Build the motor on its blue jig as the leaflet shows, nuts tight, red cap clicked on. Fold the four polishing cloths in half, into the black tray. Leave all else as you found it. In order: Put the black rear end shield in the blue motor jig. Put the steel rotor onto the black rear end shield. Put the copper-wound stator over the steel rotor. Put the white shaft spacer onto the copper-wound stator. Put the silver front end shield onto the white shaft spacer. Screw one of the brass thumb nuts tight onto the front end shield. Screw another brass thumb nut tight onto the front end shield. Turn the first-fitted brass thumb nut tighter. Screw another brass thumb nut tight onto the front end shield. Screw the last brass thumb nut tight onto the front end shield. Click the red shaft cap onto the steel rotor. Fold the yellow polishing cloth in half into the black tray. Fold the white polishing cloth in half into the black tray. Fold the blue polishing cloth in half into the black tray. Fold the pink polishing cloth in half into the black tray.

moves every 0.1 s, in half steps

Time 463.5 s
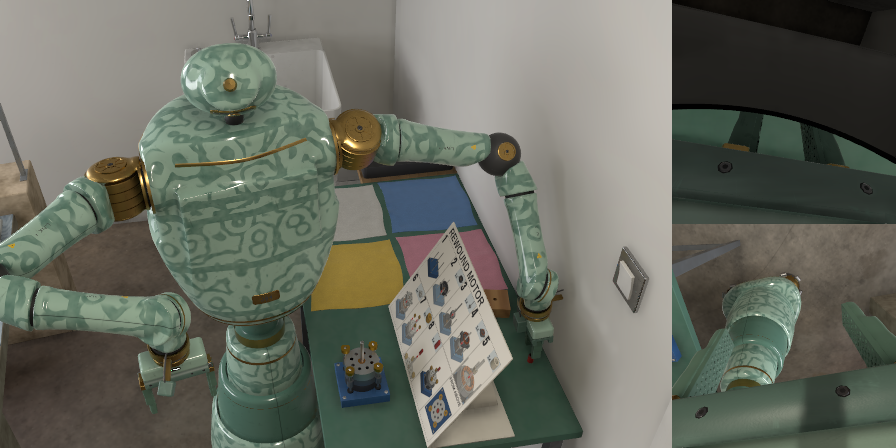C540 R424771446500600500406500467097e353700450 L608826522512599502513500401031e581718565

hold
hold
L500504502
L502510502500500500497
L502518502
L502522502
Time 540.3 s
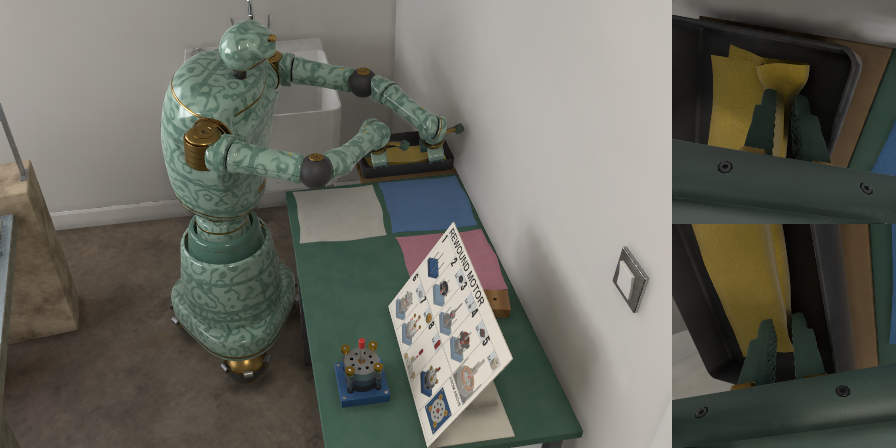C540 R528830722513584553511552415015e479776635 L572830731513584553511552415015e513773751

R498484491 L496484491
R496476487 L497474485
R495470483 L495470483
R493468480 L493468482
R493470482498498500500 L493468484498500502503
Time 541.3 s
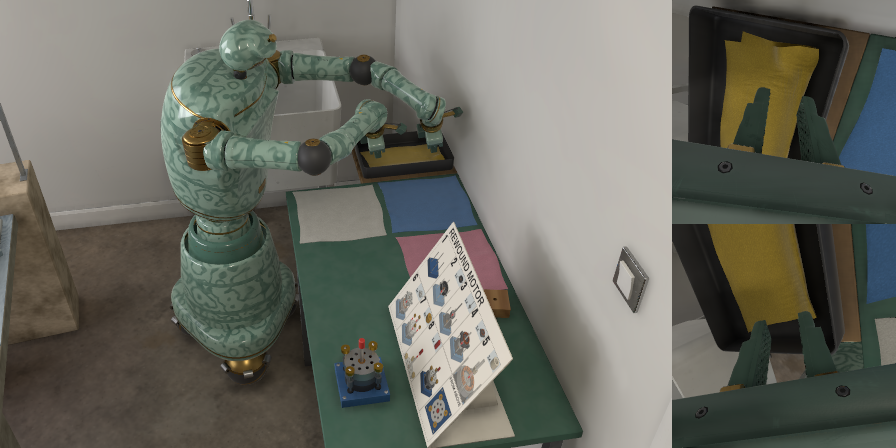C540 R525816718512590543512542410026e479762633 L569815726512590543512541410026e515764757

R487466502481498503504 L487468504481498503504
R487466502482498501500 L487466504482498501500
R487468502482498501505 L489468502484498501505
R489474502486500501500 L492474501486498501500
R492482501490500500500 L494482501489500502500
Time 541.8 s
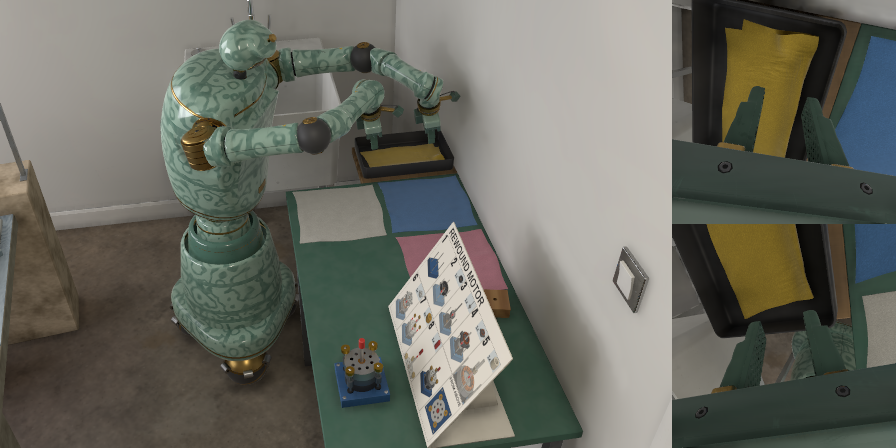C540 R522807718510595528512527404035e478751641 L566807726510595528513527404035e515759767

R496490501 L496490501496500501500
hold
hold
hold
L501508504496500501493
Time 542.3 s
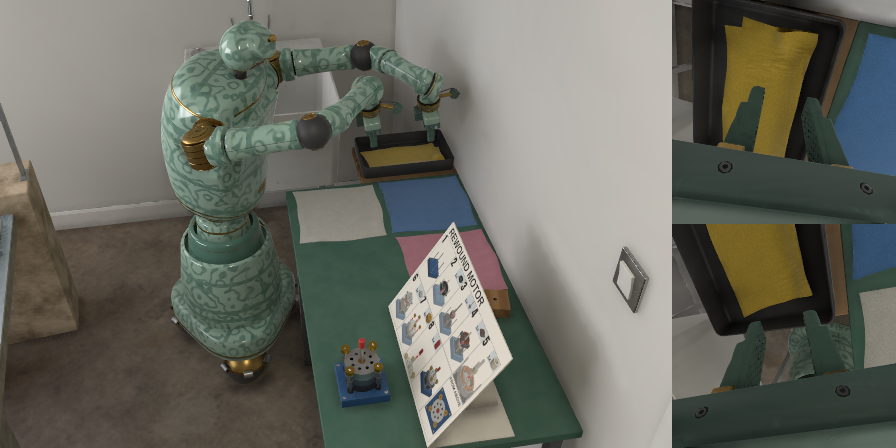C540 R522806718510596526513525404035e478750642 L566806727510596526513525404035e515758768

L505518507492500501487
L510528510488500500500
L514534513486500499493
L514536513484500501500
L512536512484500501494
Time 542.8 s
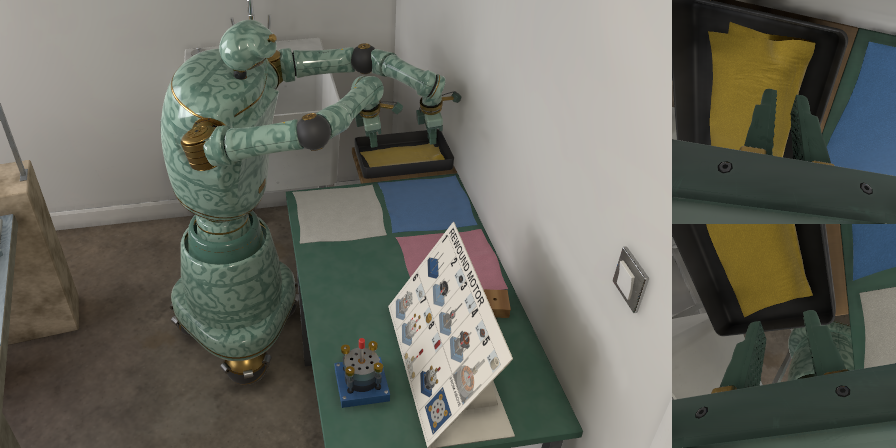C540 R522806718510596526513525404035e478750642 L569814729509598515513514402015e515765774

L512536512484500501500
L514536513484500501492
L512538510486498499500
L511538508490498500500
L507538505494500501500
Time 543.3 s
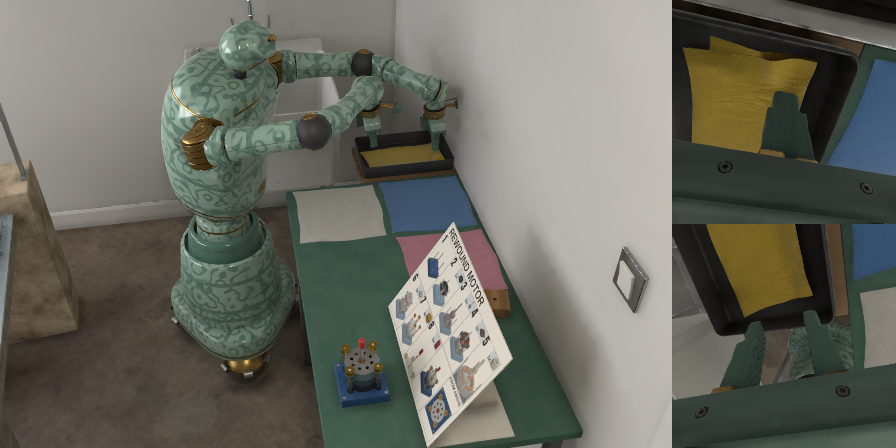C540 R522806718510596526513525404035e478750642 L572825732508600503513501401000e515772780

L503538505
L502532502
L502522502
L500510500
hold
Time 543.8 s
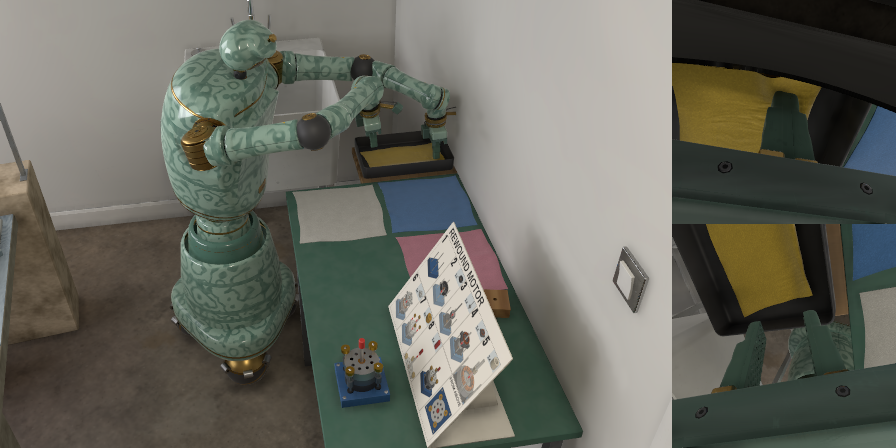C540 R522806718510596526513525404035e478750642 L573832733508600501513500401000e514776779

hold
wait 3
L498500500
L500502500
hold
L498500500
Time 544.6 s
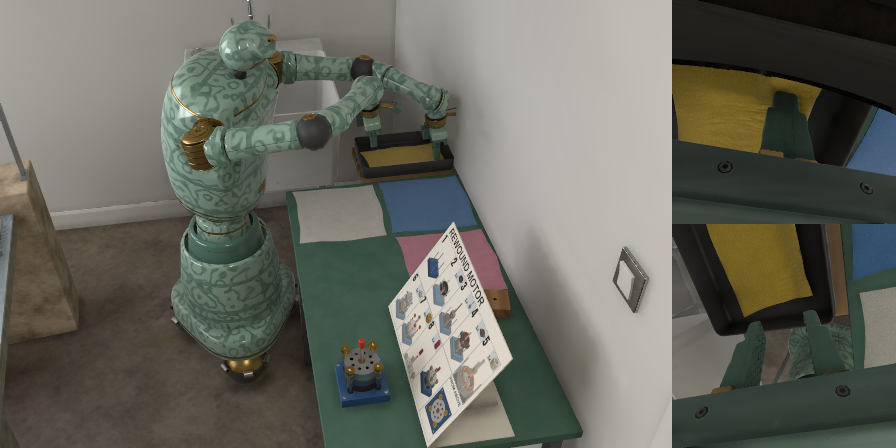C540 R522806718510596526513525404035e478750642 L574833733508600502513501401000e514777779

L498500500
L498502502
hold
L500502500
hold
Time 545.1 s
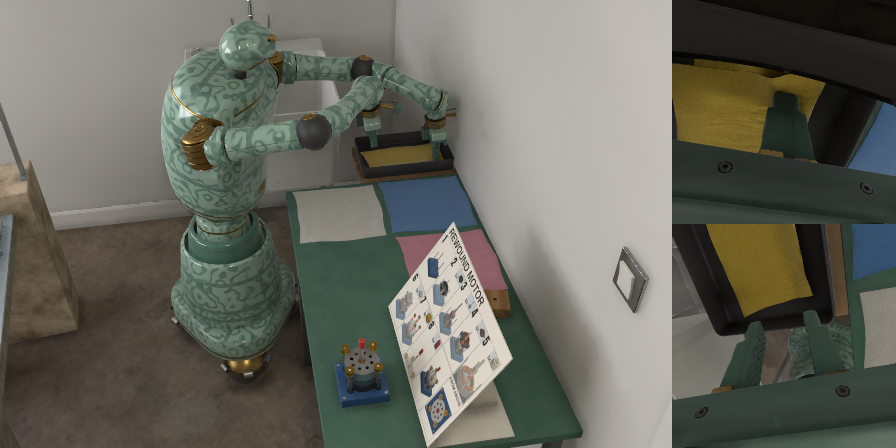C540 R522806718510596526513525404035e478750642 L573833733508600502513501401000e514777779

hold
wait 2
L498500500
L498502500
hold
L500502500
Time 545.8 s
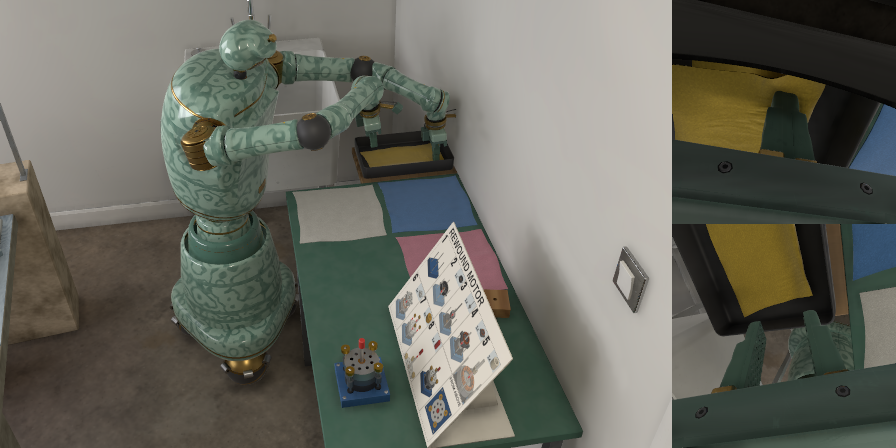C540 R522806718510596526513525404035e478750642 L573834733508600502513500401000e514777779

L500502500
L500502500
hold
L498502500
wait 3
L500502498
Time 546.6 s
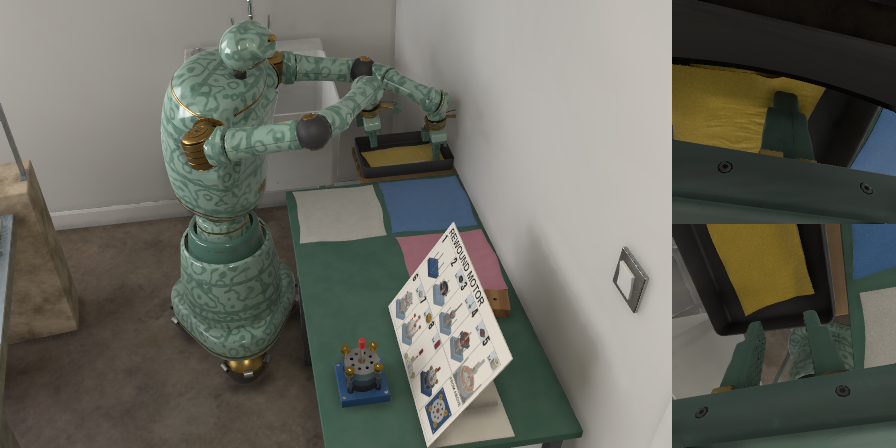C540 R522806718510596526513525404035e478750642 L574834733508600501513500401000e514777779

L499500494
L500500490
L500502490
L502500490
L501500492
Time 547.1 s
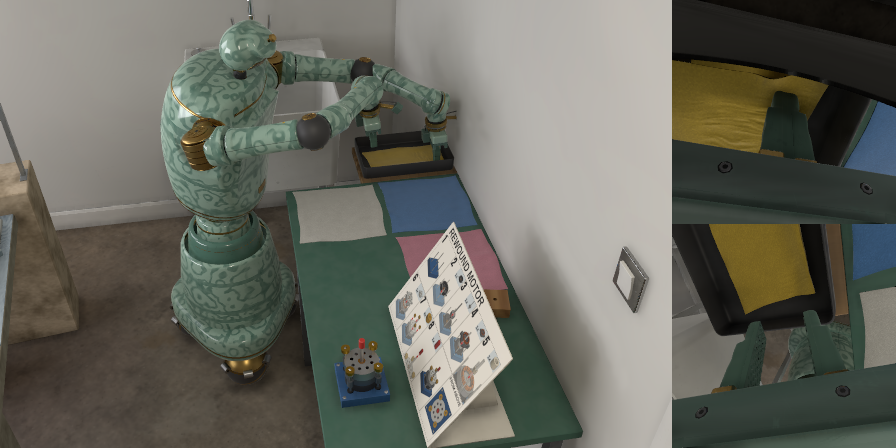C540 R522806718510596526513525404035e478750642 L574834731508600502513501401000e515777777

hold
L498500498
hold
hold
R490502490498500502500 L498484500
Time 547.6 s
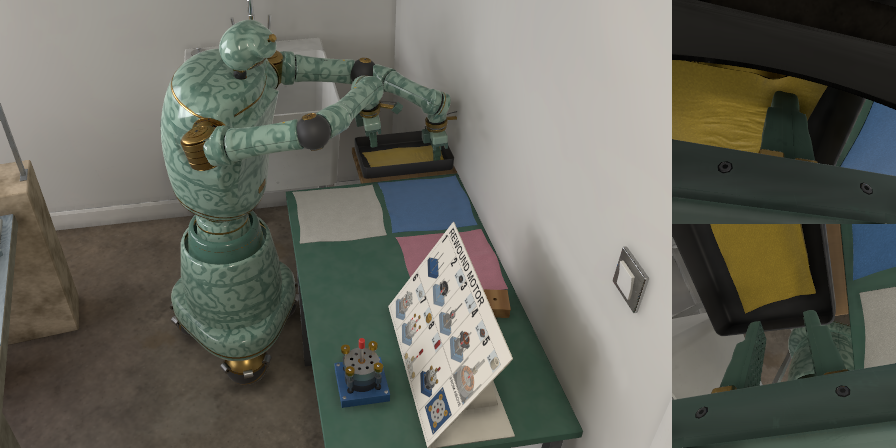C540 R521806718510596526513525404035e478750642 L574834730508600502513501401000e515777776

R480504478 L496464499
R472506466496500499500 L493444495
R465508461494500499500 L486434489498500498510
R461508458494500501500 L475434481498500498509
R461508456494500501503 L466440475
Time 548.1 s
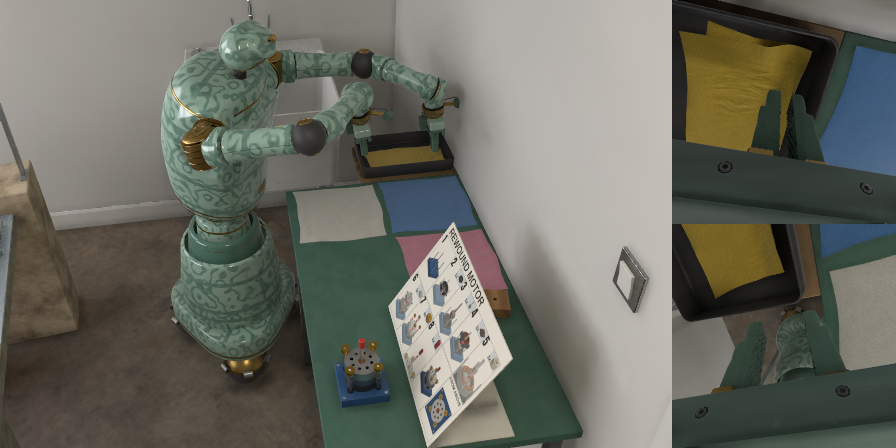C540 R513809708510597522512521403035e476748633 L570819727509600501513499401008e515771778

R461508456494500501500 L460448466500500500504
R461510456494498501500 L458456462500500498509
R461510456494498501500 L455472457
R461508458494500501500 L450490452500500500506
R461508458494500501500 L447502445
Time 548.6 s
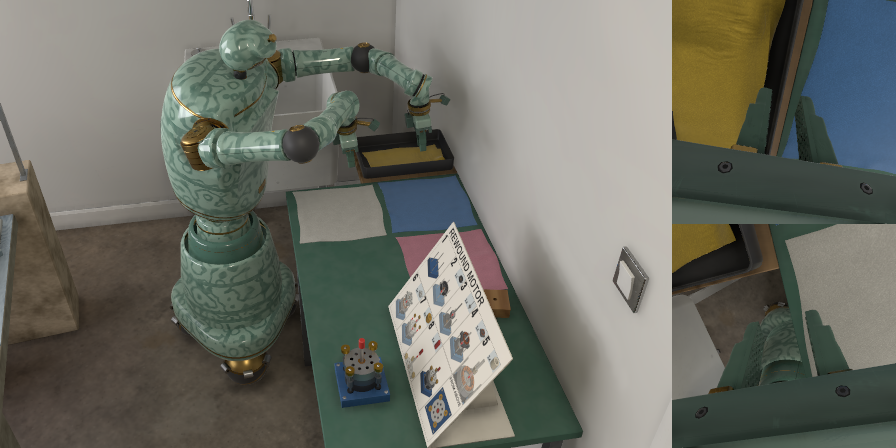C540 R503811697510598517513516402038e471746622 L558812715511599501513499401023e515765777

R461508456494500501503 L447506443500500502505
R461508456494500501500 L447508443
R463508457494500501500 L449508446500500500505
R463510457494500501500 L449508444
R461508458494500499500 L449508444500500500505
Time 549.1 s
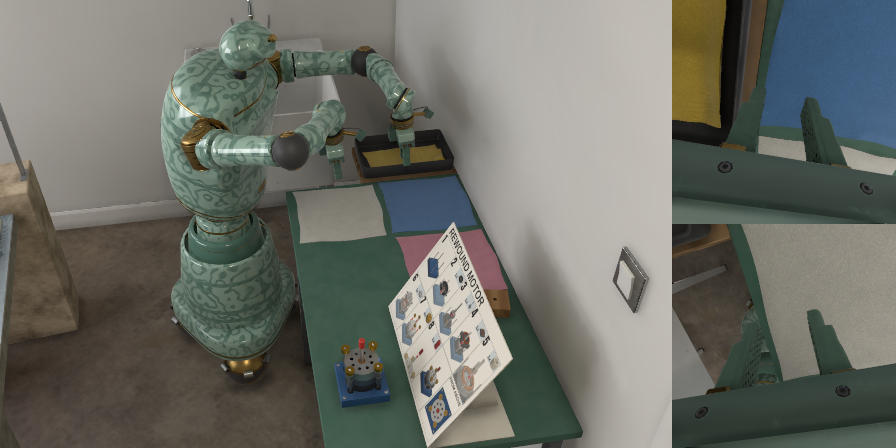C540 R493814685510599512513510401041e466745612 L545814700511599501513499401038e515764769

R461508458494500499500 L447508443
R461508456494500501503 L447508443500500500505
R461510456494500501500 L447508445
R463510459494500501500 L449510446
R463508459494500501500 L449508446
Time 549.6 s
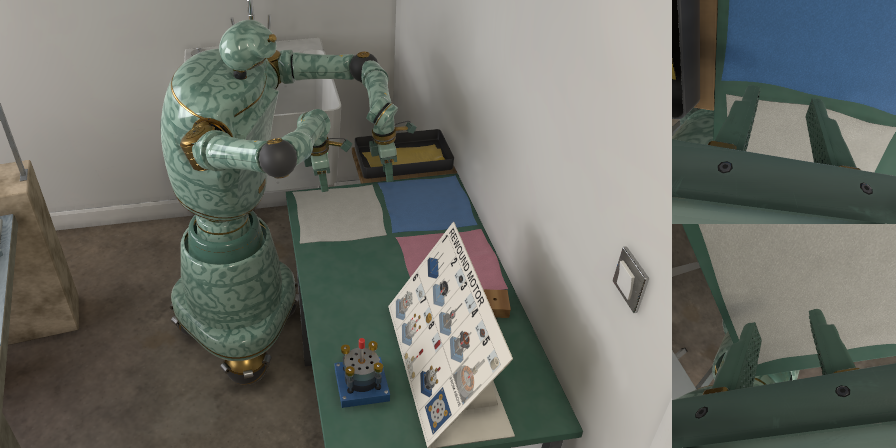C540 R483817674510599507513505401044e459744603 L531817685511599501513500401043e514763757

R461508458494500501500 L449508444
R461508456494500501500 L447508443
R463508459494500501500 L451508446500500502503
R471506468 L461506458
R480504478496500499500 L473504471
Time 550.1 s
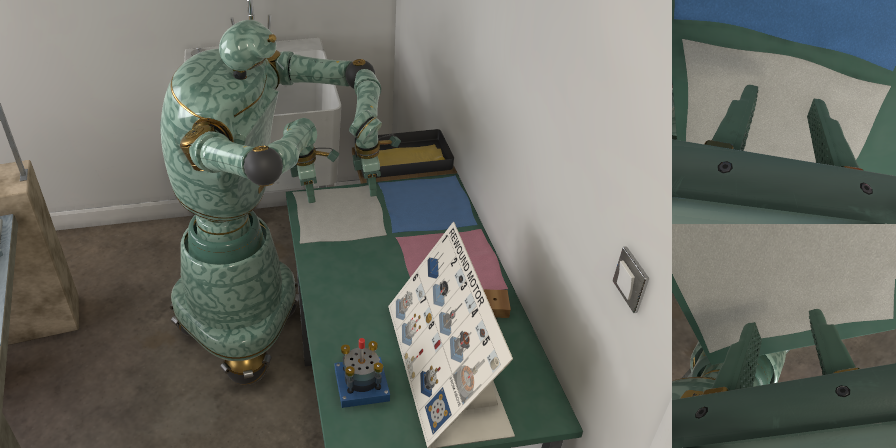C540 R474819664510599503513501401044e450744596 L519819672510600501513500401046e511762743

R490502490 L485500485
R496500497
hold
hold
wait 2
R498510502 L500510500
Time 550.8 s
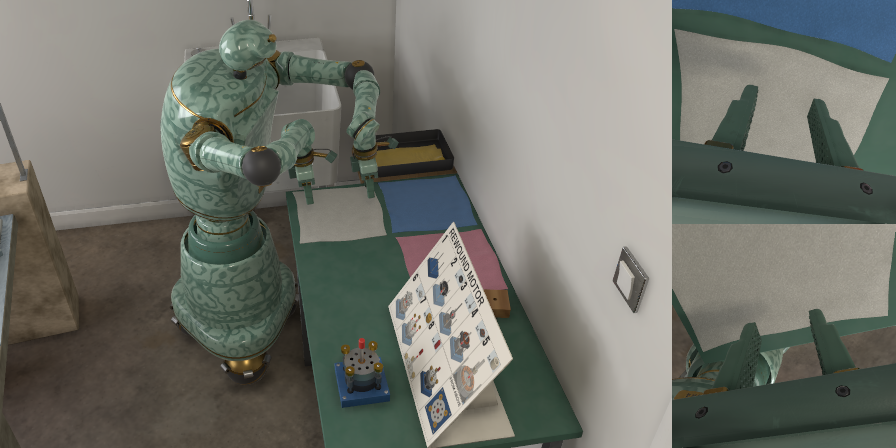C540 R473819662510599501513500401044e449743595 L518819670510600501513500401046e511762742

R498522502 L500522500
R500534502 L500534500e500530500
R500542502 L498542500
R498544502 L498546500
R498542502 L498544498
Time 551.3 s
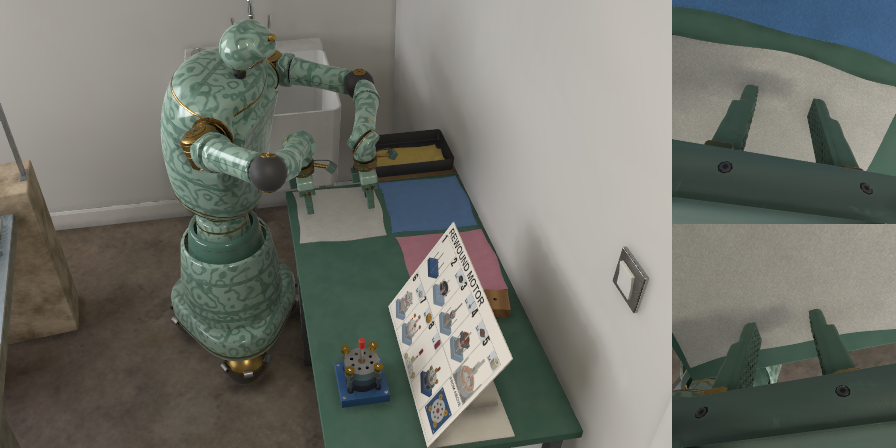C540 R473830663510599501513500401044e453749596 L518830670510600501513500401046e510769741

R500534502 L500536498
R500524502 L500524500
R500512502 L498510502
L498502502
R498498500
R498498500
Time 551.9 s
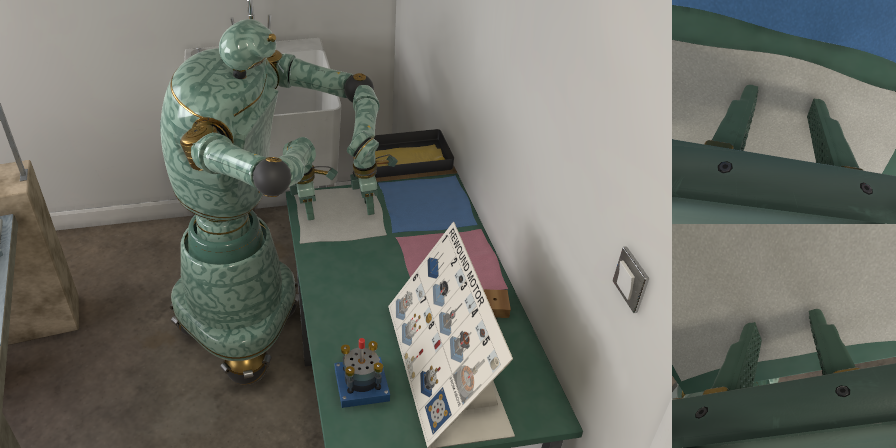C540 R473834663510599501513500401044e455752596 L518834670510600501513500401046e510773741

hold
L500500500
R500502500 L500504500
R500504500 L500506500
R500504500 L500504500
R500504502 L498504500
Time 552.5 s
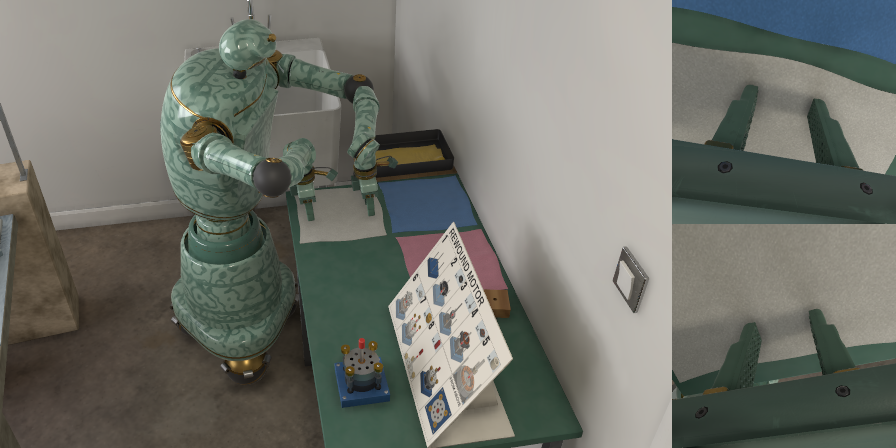C540 R473835663510599501513500401044e455753596 L518836670510600501513500401046e510774741

R498504502 L498504500500502500497
R498504500 L500506500500502500509
R500502500 L500506500498500500500
R502502500
R502504500 L500504502
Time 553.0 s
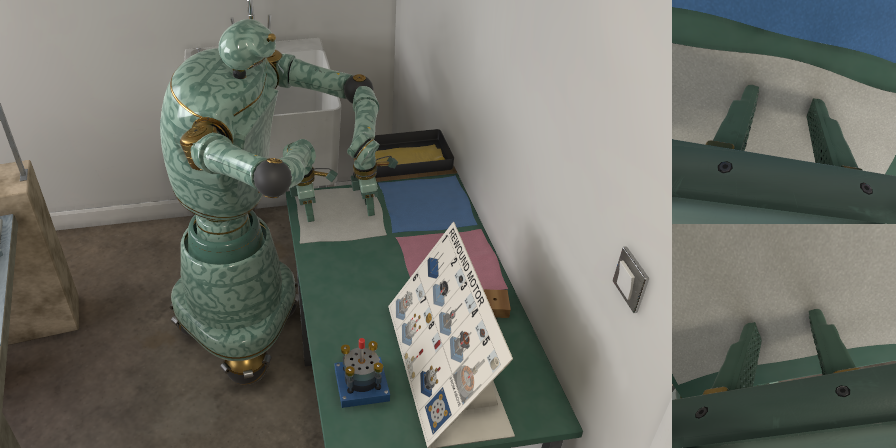C540 R473836663510599501513500401044e455753597 L518836670510599501513500401045e510774741

hold
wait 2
R500502500500500500495 L500504500500500500494
hold
R502504500
hold
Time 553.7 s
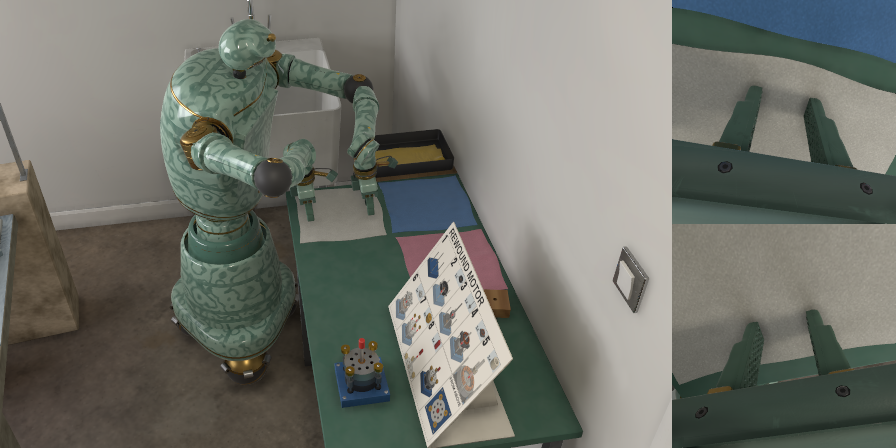C540 R473836663510600501513499401040e456753597 L518836670510600501513500401039e510774741

R500504500502500500494 L500504500500500500495
R500502500
hold
R500504500
R500504500500500500495 L500504500498500500494
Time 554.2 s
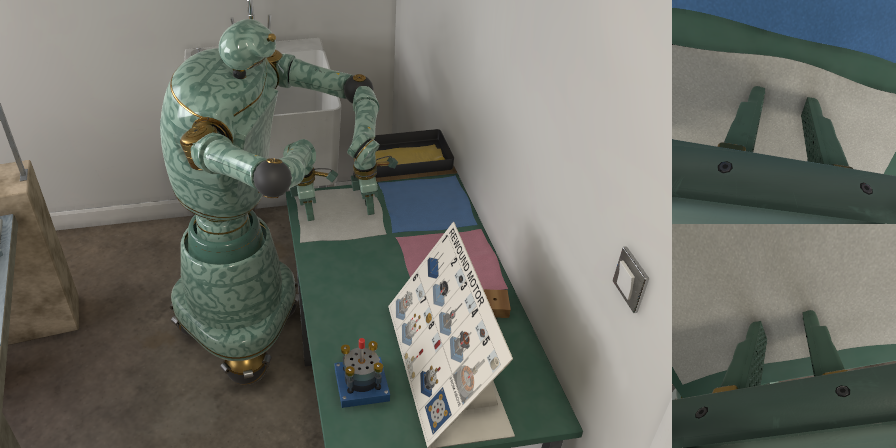C540 R473836663510600501513500401029e455754596 L518836670510600501513500401029e510774741

hold
hold
hold
R500502502500500498494 L498506498500500500495
hold
R500504500 L498504498
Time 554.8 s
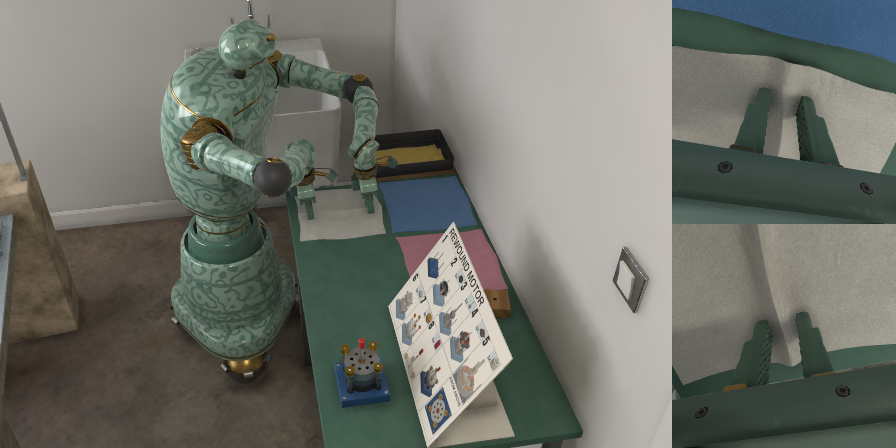C540 R473836663510599501513499401023e455753597 L518836670510600501513500401024e510774741

hold
R500504500502500500495 L500504500498500500494
hold
hold
hold
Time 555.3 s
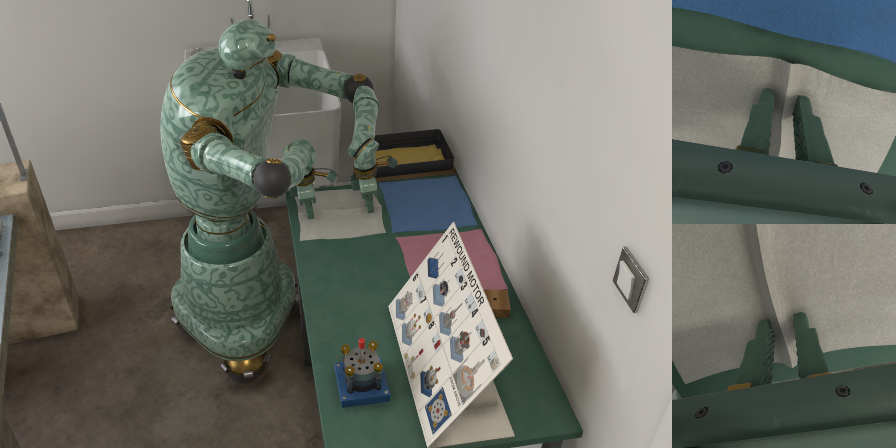C540 R473836663510599501513500401019e455754596 L518836670510600501513499401019e510774741

R500502500500500500495 L500504498500500500495
hold
R500504502
hold
R500504500500498500495 L500504500500500500496
hold
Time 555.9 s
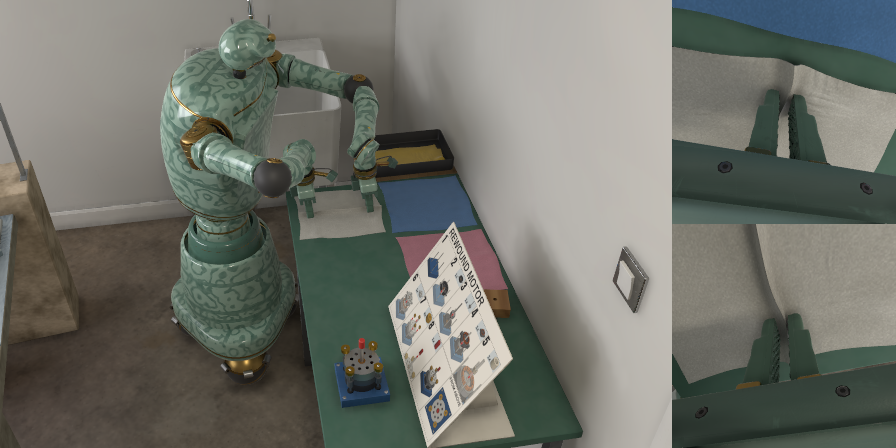C540 R473836663510599501513500401010e455753597 L518836670510600501513500401011e510774741

hold
hold
R500504500500500500495 L500506500498500500495
R500504500500500500495 L500506500500500500495
L500504500
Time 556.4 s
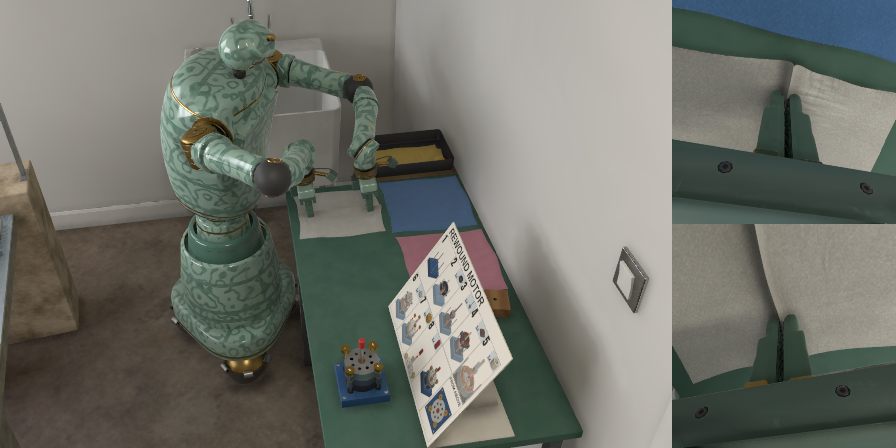C540 R473836663510599501513499401002e455753597 L518836670510600501513500401002e510774741

hold
hold
hold
hold
L500506500
hold
L500504500
hold
hold
R500502500
hold
R500504500 L500506500
hold
L500504500
hold
hold
hold
hold
L500506500
hold
hold
L500504500
hold
hold
hold
hold
L500506500
hold
hold
L500504500
hold
hold
hold
hold
L500506500
hold
hold
L500504500
hold
hold
hold
hold
L500506500
hold
hold
L500504500
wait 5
R500492500 L500492500
R500476500 L500478500
R498458500 L498458500
R498448502 L498446502
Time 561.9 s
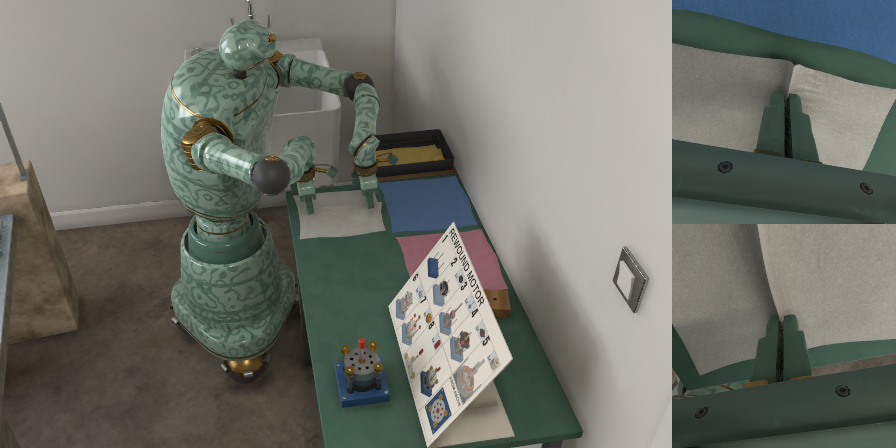C540 R473831663510599501513500401002e454750596 L518831670510600501513500401002e510771741

R500444502 L498442500
R500444500 L500442500
R500444500 L498444500
R500444500 L498444502500498498500
R502446502502502500500 L499444504
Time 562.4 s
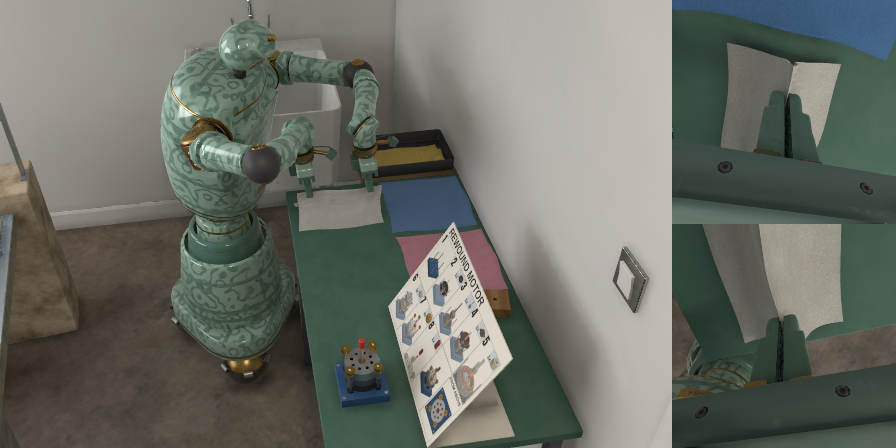C540 R473816663510599501513500401002e449742595 L518816670510599501513500401002e510760741

R503448507 L505446507
R509452516502500500500 L511452516502500500500
R515456527504500501500 L517458528506500501500
R520462534504500501500 L520462536506500501500
R522464535506500501500 L523462539506500501500
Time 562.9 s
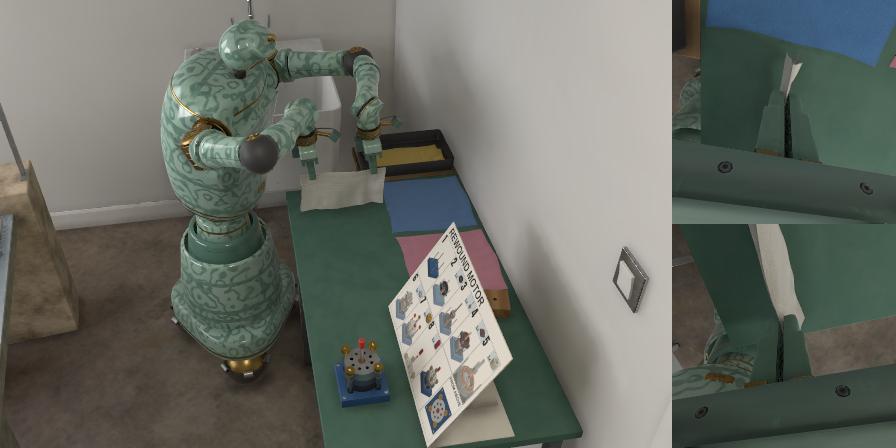C540 R477803668510599504512503401002e449736598 L521803675510599504513502401002e510752745

R524462537506500499500 L523462539506500499500
R524462537506500499500 L524464537506500499500
R523468539506500499500 L523468539506500499500e503486519
R525474541506500499500 L527474542506500499500
R528484544506500501500 L530484544508500499500
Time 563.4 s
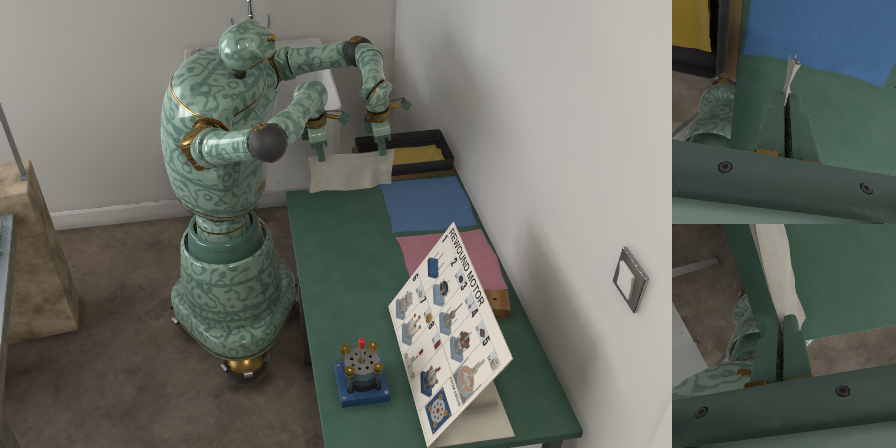C540 R483794678510599510512508401002e454733605 L528794685511599509513507401002e511746752

R532492545508500499500 L532492547508500501500
R534496545508500499500 L534498547508500499500
R534498547508500499500 L534498547508500499500
R534498547508500499500 L534498547508500499500
R532498547508500499500 L534498547506500499500
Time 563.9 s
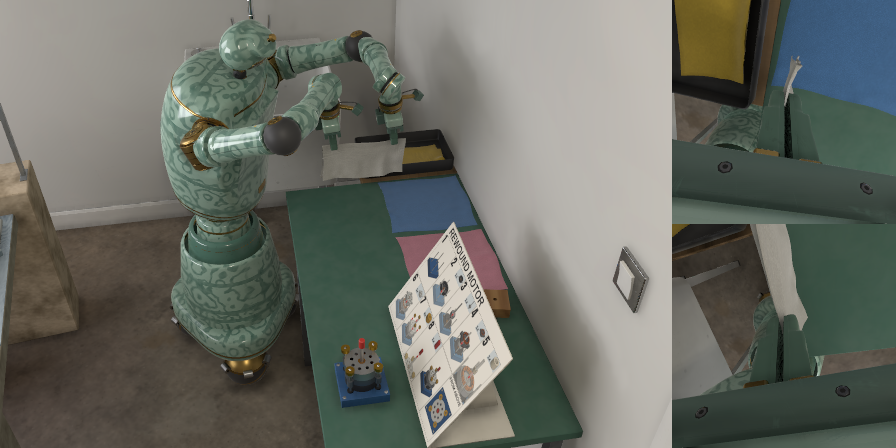C540 R493793690510598516512515402002e462734614 L537793698510598516513515402002e512745758

R532498547506500499500 L534498547506500499500
R534498547507500497500 L534498547508500499500
R534498547509500498500 L534498549508500499500
R532498547508500499500 L532498547507502497500e506512521
R532498547508500499500 L534496547507502497500
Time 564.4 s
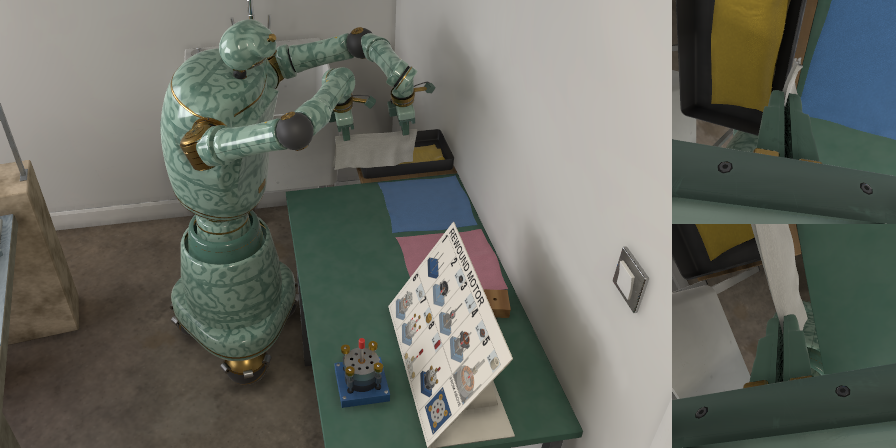C540 R502793703510597523513521403002e469737624 L546793711511597522513521403002e513747765

R534498547508502499500 L534498547508500499500
R534498547508502499500 L534498547508500499500
R532498547506500499500 L532498545508500499500
R534498547507500497500 L534498547508500499500
R534498547509500498500 L534498547506500499500
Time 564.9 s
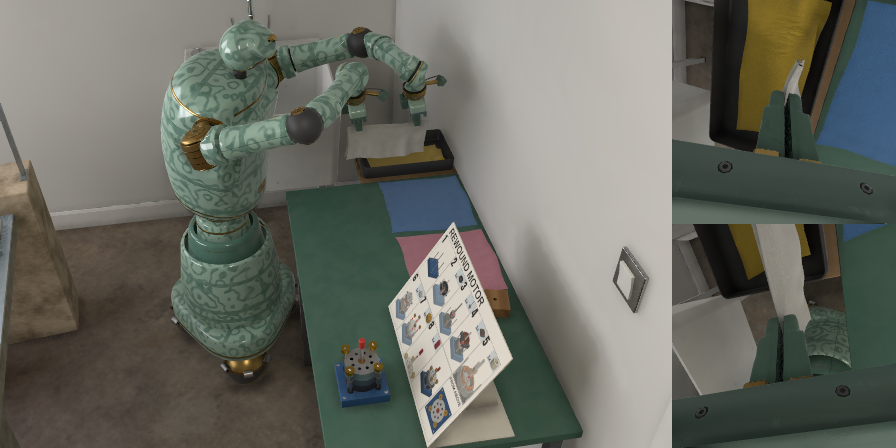C540 R512793716510595529512527405002e474740635 L556793723511595529512527405002e513748769

R534498547508500499500 L534498547506500499500
R532496547508500499500 L534498547509500498500
R532496547508500499500 L532498547509500498500
R532498547509500498500 L530498546506500499500
R526504548509502498500 L526502548506502499500
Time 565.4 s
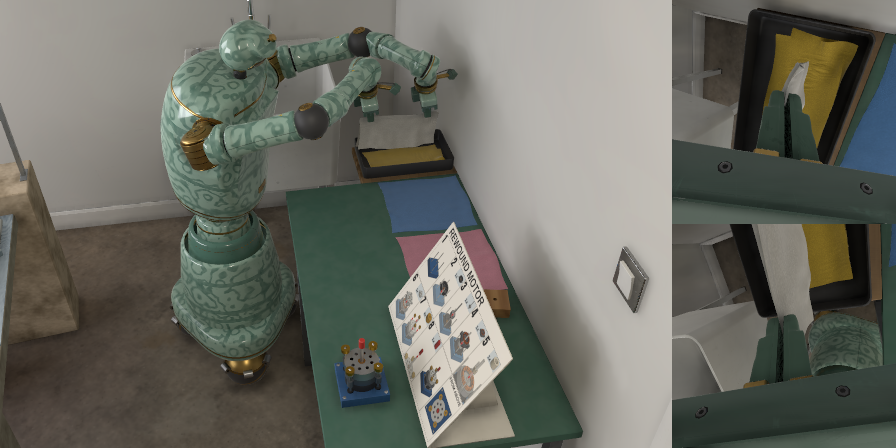C540 R521792728510593536512534407002e477744647 L565793736511593535513533407002e513749773

R519510548508502499500 L519508550508502499500
R511516551508500499500 L509516550508500499500e500520531
R503520551508500499500 L503522551508500499500
R500524553508500499500 L502524553508500499500
R501522551508502499500 L501522551508500499500
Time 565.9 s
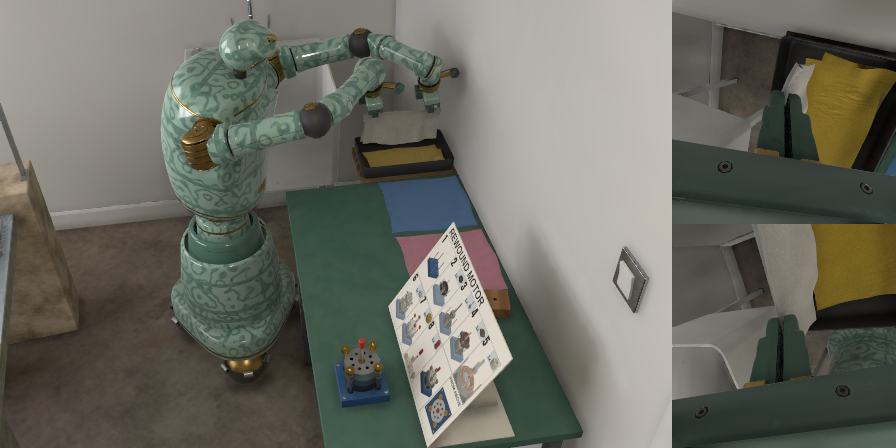C540 R524797742510590542512541409002e479751658 L568797750511590541512540409002e513754781

R501516539506502499500 L501516539506500499500
R499510526504500499500 L499510526
R497506514 L499504514502500500500
hold
L498500500
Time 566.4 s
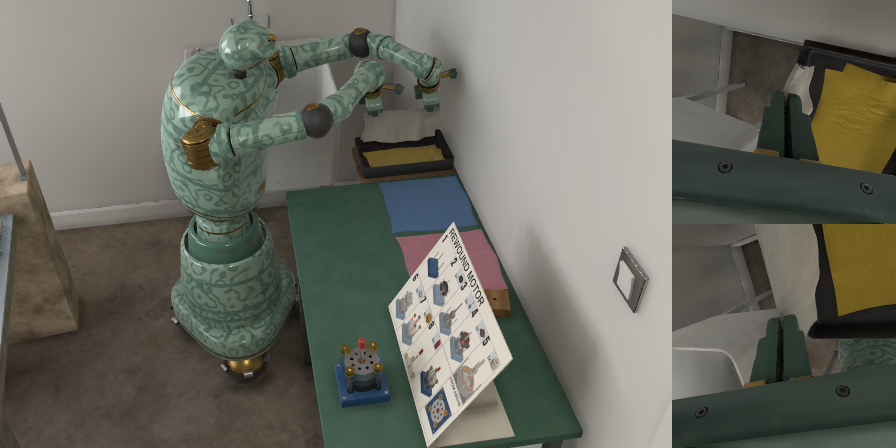C540 R524800748511589545512544411002e479754662 L568800757511589544512543410002e513756785

hold
hold
hold
hold
hold
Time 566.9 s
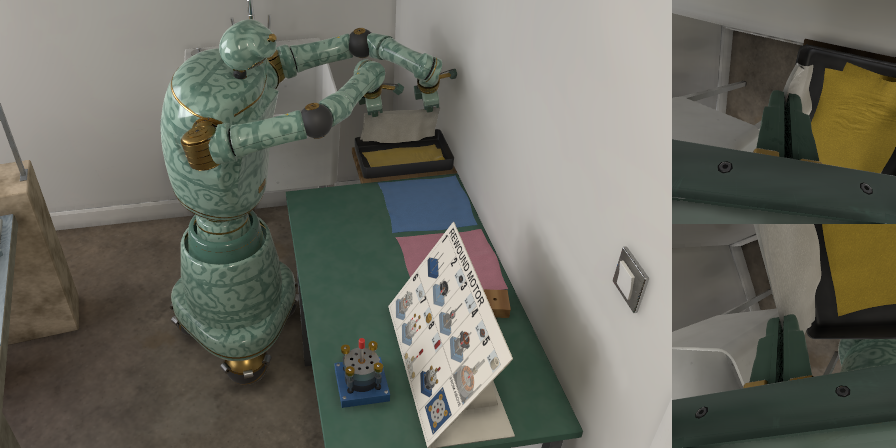C540 R524800748511589545512544411002e479754662 L568800756511589544512543411002e513756785

hold
hold
hold
hold
hold
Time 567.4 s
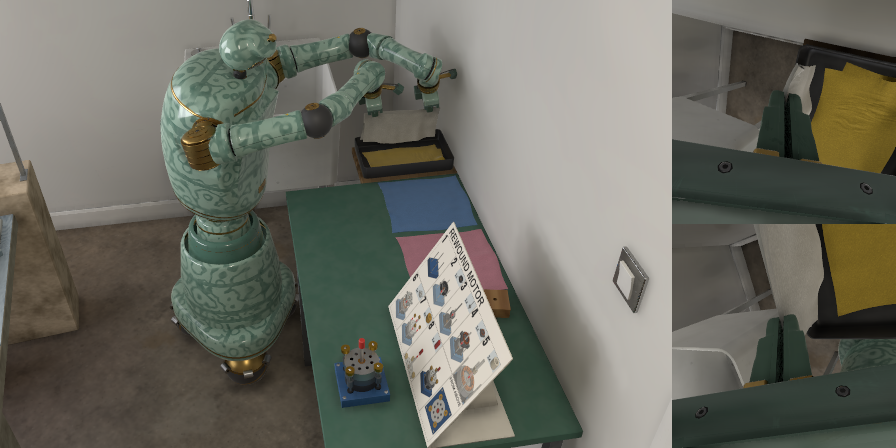C540 R524800748511589545512544411002e479754662 L568800756511589544512543411002e513756785

hold
hold
hold
hold
hold
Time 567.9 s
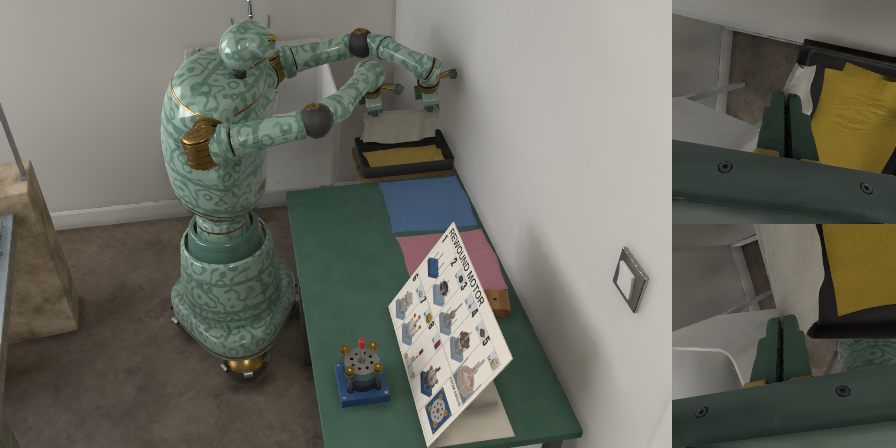C540 R524800748511589545512544411002e479754662 L568800756511589544512543411002e513756785

R498506500 L500504500
R498512500 L500512500
R500520500 L498522500500502498500
R500526498500500498500 L498526498
R499526492502500498500 L499526492
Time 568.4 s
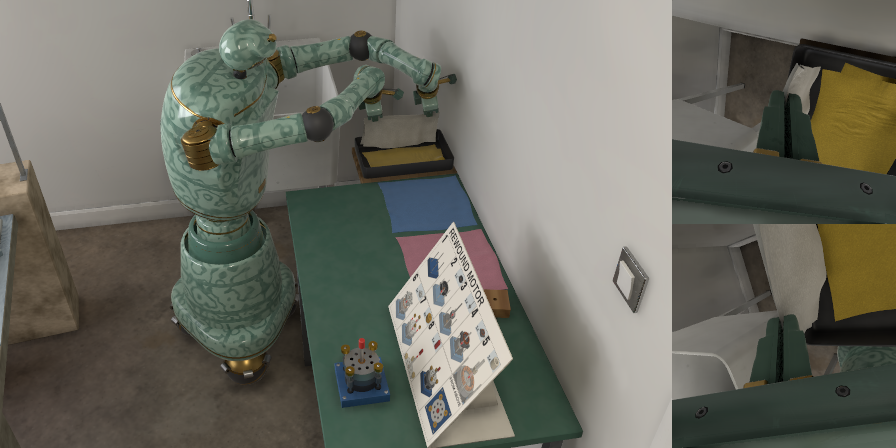C540 R524805748512589545512544411002e480756662 L568806756512589544512543411002e513758786

R501524486 L501524486
R501522482 L501520482502500500500
R499520482502502500500 L501520482
R502518480 L502518480502500498500
R502518478502500500500 L502518478
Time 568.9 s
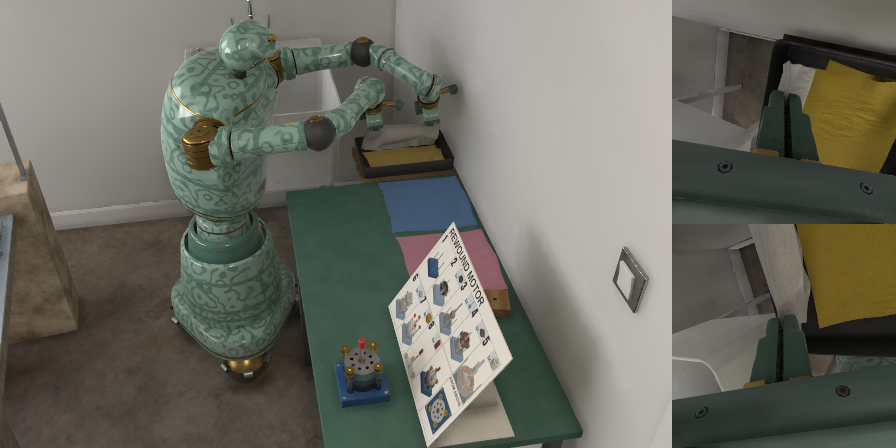C540 R525811743512588546511545412002e481760656 L569811751512588546512544411002e514762781

R502516476 L502516476502500498500
R500516476502500498500 L502516476
R500516476 L500514476502502498500
R500516478502500500500 L500516476
R502516478504500501500 L502516476502500500500
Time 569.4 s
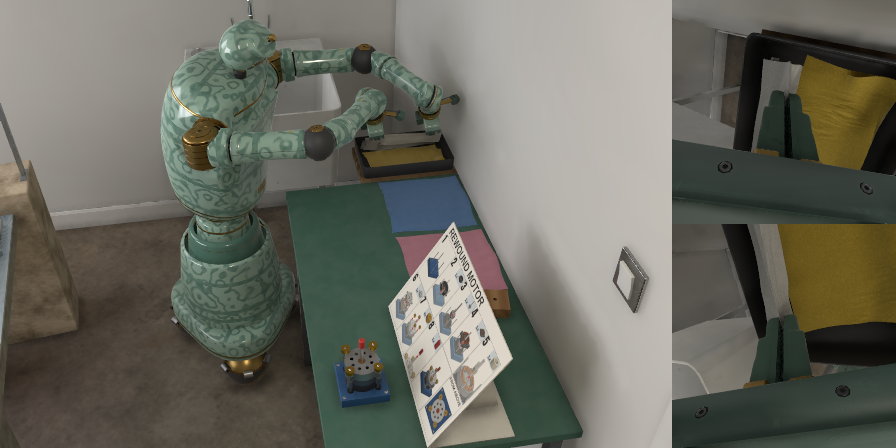C540 R526815737512587548511547412002e481763649 L570816745513587547512546412002e515764774

R502516476 L502518476502500500500
R502516476502500500500 L502516478502502498500
R502518478502500500500 L502516478504502499500
R502518480504500499500 L502518478
R500518478 L502518478502500498500
